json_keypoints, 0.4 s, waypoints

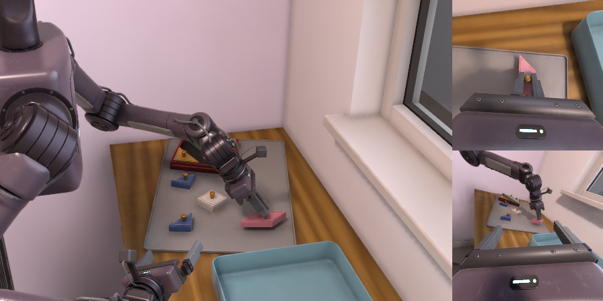R 297 -159 153, 54 84 -7, 78 -46 43, 110. L 574 70 58, 55 -17 -82, -29 -96 0, 13. Base. Camera 137 -1140 959, 23 84 -49, 97 -26 1
{"right": {"points": [232.3, -259.5, 161.8, 246.1, -128.7, 125.3, 347.1, -188.4, 181.4]}, "left": {"points": [507.6, 90.3, 156.2, 568.7, 54.3, 58.0, 578.3, 86.1, 58.0]}, "base": [0.0, 0.0, 0.000]}

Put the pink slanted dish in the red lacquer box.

{"right": {"points": [232.0, -258.7, 162.0, 245.9, -128.0, 125.4, 346.8, -187.6, 181.6]}, "left": {"points": [497.1, 118.4, 208.5, 563.2, 96.7, 110.3, 566.7, 116.7, 110.3]}, "base": [-0.4, 0.4, 0.000]}
